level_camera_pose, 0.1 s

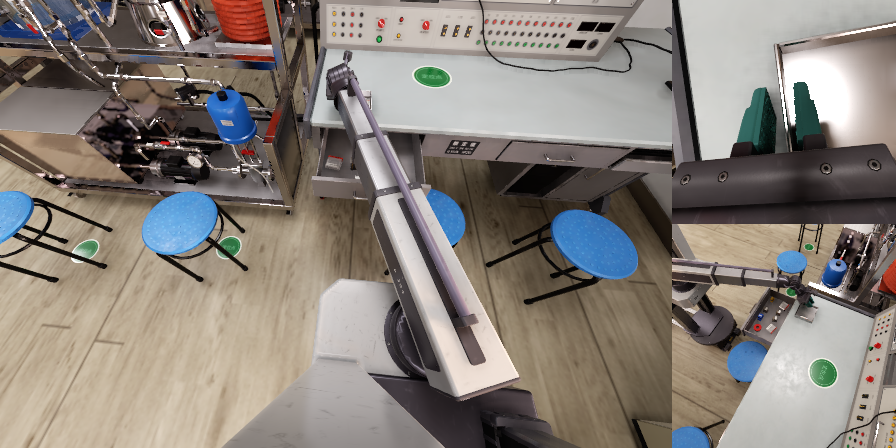R 19 526 828, 5 73 68, 100 1 -8, 20. Camera 557, 0 88 47, 100 0 0
R505631457505573568600501492020

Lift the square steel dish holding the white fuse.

R505631457505573568600501492000
